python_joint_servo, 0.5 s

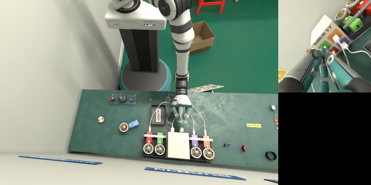R joints -47 70 101 -136 71 6, 614 353 890, 97 8 -21, -22 21 -95, 1, tips 0 -7 149, 6 0 150, 3 8 151, -6 7 147, -8 -3 151. Torso joints 783. Base. Camera 775 255 1681, -36 -18 -92, -16 98 -13
arm.servo_j([-0.819, 1.218, 1.754, -2.376, 1.238, 0.112])
arm.gripper.move(0.001)
arm.move_thumb(0.000, -0.007, 0.149)
arm.move_index(0.006, 0.000, 0.150)
arm.move_middle(0.003, 0.008, 0.151)
arm.move_ring(-0.006, 0.007, 0.147)
arm.move_little(-0.008, -0.003, 0.151)
torso.move(0.783)
base.move(0.000, 0.000, 0.000)

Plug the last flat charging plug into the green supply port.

arm.servo_j([-0.816, 1.221, 1.747, -2.378, 1.235, 0.109])
arm.gripper.move(0.000)
arm.move_thumb(0.000, 0.006, 0.141)
arm.move_index(-0.012, 0.003, 0.140)
arm.move_middle(-0.008, -0.010, 0.140)
arm.move_ring(0.002, -0.004, 0.139)
arm.move_little(0.012, 0.004, 0.140)
